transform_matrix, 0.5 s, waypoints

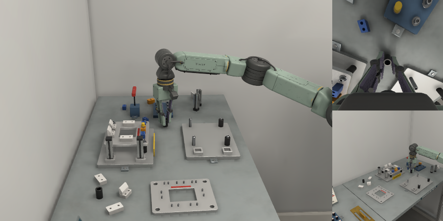R 862 -136 35, 1 0 -100, -86 -50 0, 17. Base. Camera 770 1215 669, 6 -91 -40, -100 -6 -1
matrix: 0.503 -0.864 0.006 0.862 -0.864 -0.503 0.000 -0.136 0.002 -0.005 -1.000 0.035; gripper: 0.017
base: 0.000 0.000 0.000

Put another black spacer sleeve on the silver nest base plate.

matrix: 0.503 -0.864 0.005 0.819 -0.864 -0.503 0.000 -0.126 0.002 -0.005 -1.000 0.102; gripper: 0.000
